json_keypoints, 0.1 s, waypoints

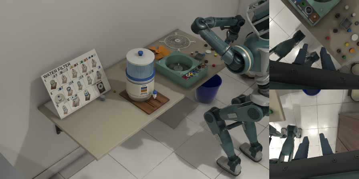R 339 -399 925, 0 0 -100, 26 -97 0, 29. L 275 50 961, 20 20 -96, 65 -76 -2, 34. Base. Camera -934 1815 2297, 59 -48 -64, -63 -78 0
{"right": {"points": [339.1, -399.3, 1044.7, 333.0, -375.3, 924.7, 345.8, -423.0, 924.6]}, "left": {"points": [250.2, 26.6, 1076.5, 292.3, 29.6, 960.9, 256.9, 70.6, 961.8]}, "base": [0.0, 0.0, 0.000]}

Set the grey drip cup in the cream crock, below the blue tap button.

{"right": {"points": [339.0, -399.0, 1045.2, 332.9, -375.2, 925.2, 345.7, -422.8, 925.2]}, "left": {"points": [250.1, 26.7, 1076.5, 291.9, 29.7, 960.8, 256.9, 71.1, 962.0]}, "base": [-8.0, -14.5, -0.022]}
